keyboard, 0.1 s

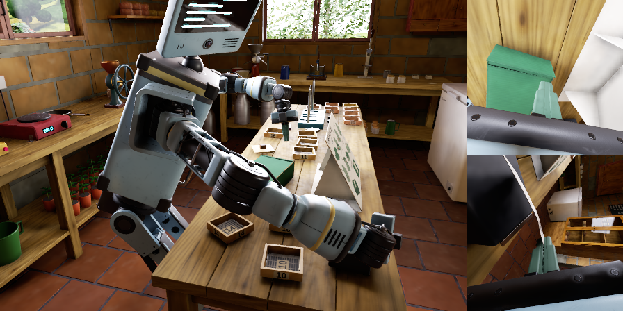R 396 518 747, 52 37 77, 15 -93 35, 0. L 229 482 1423, 7 93 -35, 93 -20 -32, 0. Base. Camera 1406, -1 37 93, 100 2 0

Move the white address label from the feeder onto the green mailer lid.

R> a1 r13 w1
